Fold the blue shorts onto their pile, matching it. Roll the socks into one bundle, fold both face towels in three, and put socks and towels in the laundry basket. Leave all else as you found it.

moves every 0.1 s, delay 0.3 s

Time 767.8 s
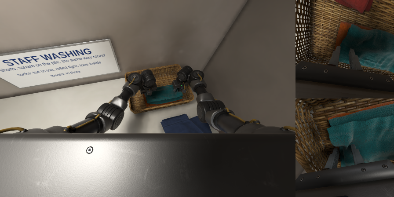C563 R560700367500600502404500473035e574627296 L503690352499600503596500527025e460627291 E500563

hold
R501500500 L501505501
L502510503499500500500
L502512503
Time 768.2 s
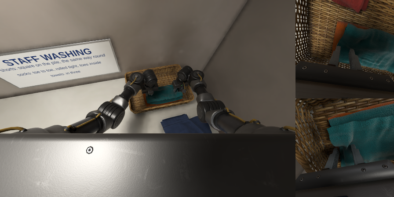C563 R560700367500600502404500473035e574627296 L504690352499600504596500527025e460627291 E500563

L502512503
R500500500 L503512503
L502512503
L502512502499501500500
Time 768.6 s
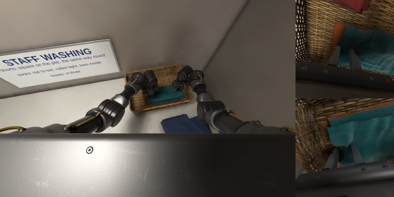C563 R560700367500600502404500473035e574627296 L505694353499600503596500527025e460625293 E500563

L502511503
hold
R501500500 L501503501
hold
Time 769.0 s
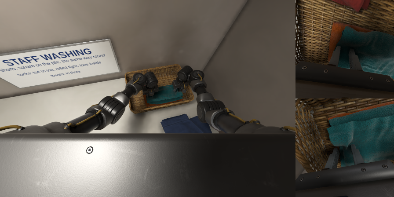C563 R560700367500600502404500473035e574627296 L505699354499600502596500526025e461623296 E500563

hold
hold
L500501500
L500502500
hold
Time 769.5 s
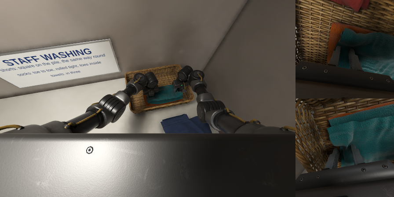C563 R560700367500600502404500473035e574627296 L506700354499600502596500526025e461622297 E500563

hold
L500502500
hold
hold
hold
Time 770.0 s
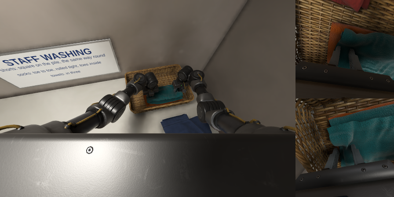C563 R560700367500600502404500473035e574627296 L505700354499600502596500526025e461622297 E500563

hold
hold
L500502500
hold
hold
L500502501
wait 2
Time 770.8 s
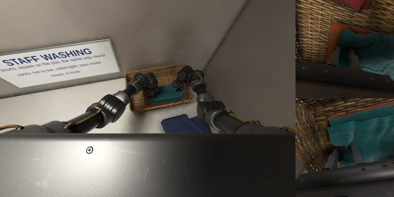C563 R560700367500600502404500473035e574627296 L505700354499600502596500526025e461622297 E500563

L500502500
hold
L498502500
L496502499
L494502498
L493502498
L492503498
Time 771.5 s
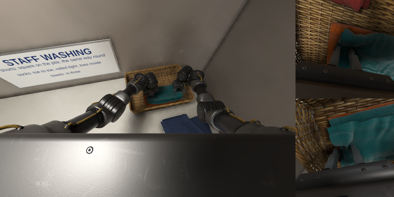C563 R560700367500600502404500473035e574627296 L505701354499600502597500526025e461622297 E500563

L492503498500500501497
L491503498500499501509
L491502497
L491503497
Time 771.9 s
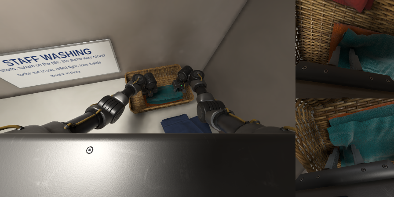C563 R560700367500600502404500473035e574627296 L503701354500600503597500526026e459624295 E500563

L491503497
R500500500500500499497 L491503498
R500501500500500499490 L491503498
R500501500500500499505 L492503498
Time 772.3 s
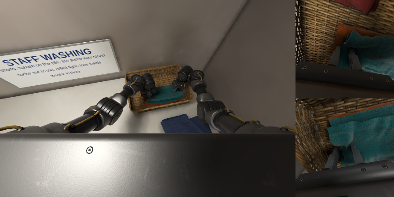C563 R560700367500600502404500473035e574627296 L501701353500600503596499527025e457625294 E500563

R502501500500500500508 L492503497
L493502498
hold
hold
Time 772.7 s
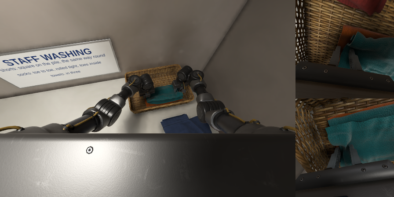C563 R560700367500600502404501473036e574627296 L499701352500600503596500527025e455627293 E500563

hold
hold
hold
hold
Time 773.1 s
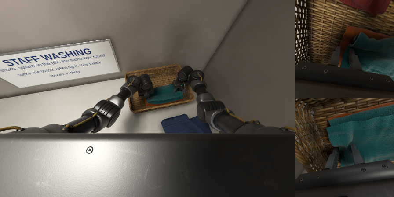C563 R560700367500600502404500473035e574627296 L497701352499600503596500527025e455627293 E500563

Le499497504
Le497493511
Le495488517
Le496485520
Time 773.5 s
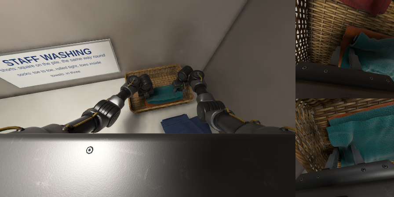C563 R560700367500600502404500473035e574627296 L497701352499600503596500527025e455627293 E500563

Le497483521
Le498482521
Le500481520
Le502481518
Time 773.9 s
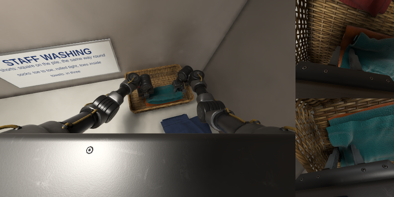C563 R560700367500600502404500473035e574627296 L497701352499600503596500527025e453622300 E500563

Le503481517
Le504481516
Le505482514
Le506483513
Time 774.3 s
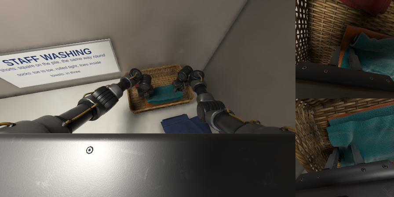C563 R560700367500600502404500473035e574627296 L497702352499600503596500527025e453615307 E500563

Le506483511
Le507484511
Le507484509
Le507485508
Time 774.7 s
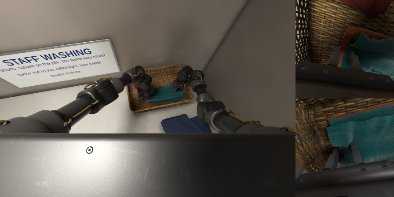C563 R560699367500600502404500473035e574627296 L497701352499600503596500527025e455608312 E500563

Le507486507
Le507486507
Le506486507
Le506486507
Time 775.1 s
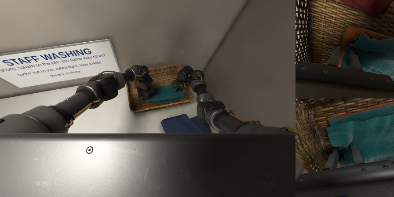C563 R560700367500600502404500473035e574627296 L497702352499600503596500527025e457603315 E500563

R500498501 L499498500e503487507
R500493501 L500493499e497489506
R500488501501500500500 L500488498e492490507
R499486500502500500500 L500485498501500500500
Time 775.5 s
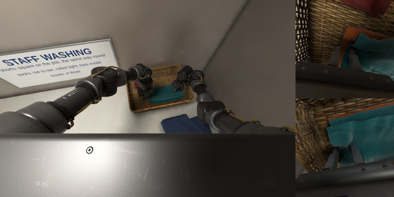C563 R560699367500600502404500473035e574627296 L497701352499600503596500527025e458597318 E500563

R499485499 L499484498
R499485499502500500500 L500484497501501500500
R499485499 L500483497501501501500
R499485499501500500500 L499484497501500501500
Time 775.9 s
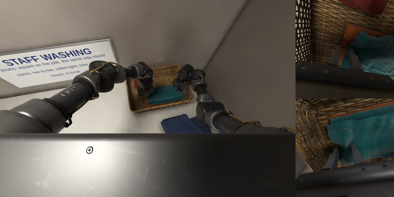C563 R560695367499600504404500473035e573629294 L497697351499600503596500527025e454594321 E500563

R499484500502500501500 L499483497502500501500
R498484499502500501500 L498483497502500500500
R498484498502500501500 L497482497502500500500e490487507
R498484497502501500500 L496482496502500501500
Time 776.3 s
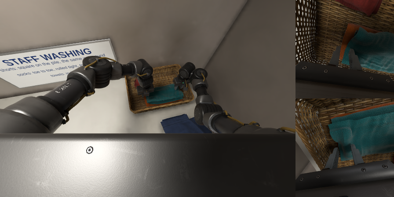C563 R559689367499600506404501473034e570630292 L497691350498600505596501527025e450590323 E500563

R498484497503500500500 L496482497503500501500
R498484497503500501500 L496482496503500501500
R499486498 L496484497
R499492498501500500500 L498491498501500500500
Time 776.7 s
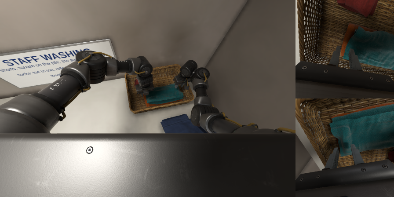C563 R559683366498600509404501474034e566632290 L495684349497600508596501526025e446586326 E500563

hold
hold
hold
hold
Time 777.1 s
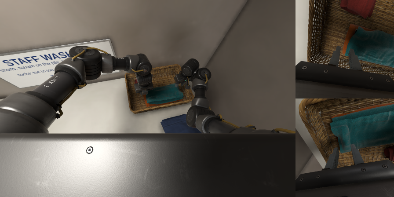C563 R559679366498599512404501473034e562632289 L494679348497599511596500526025e444584327 E500563

L499501499500494499500
L499503500500488497500
L498504500500484496500
L499504500500483495500
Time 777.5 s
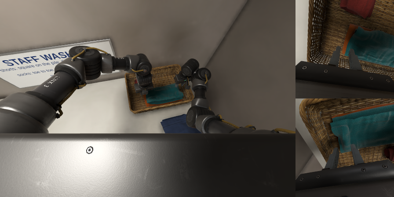C563 R558679365498599511404501473034e562632289 L494679348497599511596500527025e443584326 E500563

L499503500500483495500
R500500500 L499503500499483495500
L499504500499484495500
L499504500499484495500
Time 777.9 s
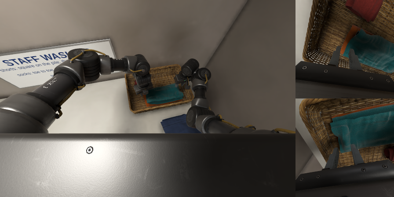C563 R558679365498599511404501473034e562632289 L494680348500599511589495546025e440587326 E500563

L499503500499483495500
L499503500499483496500
L499504500499484496500
L499504500499484496500
